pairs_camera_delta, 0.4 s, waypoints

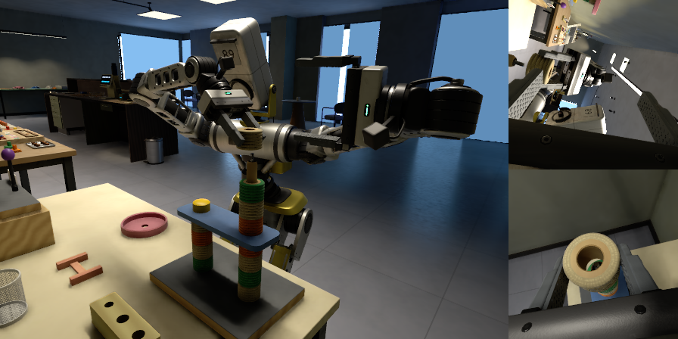R -10 -67 655, 54 78 -32, -68 19 -71, 54. L 81 -112 511, -86 -18 48, -3 -92 -40, 110. Base. Camera 533, 2 -96 -28

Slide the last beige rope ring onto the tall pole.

R: position x=+6 y=+37 z=+5 rotation rx=-0.3 ry=+0.9 rz=+0.1 grip=-10 | L: position x=+0 y=+0 z=+0 | base forward=+0 left=+0 turn_left=+0.0
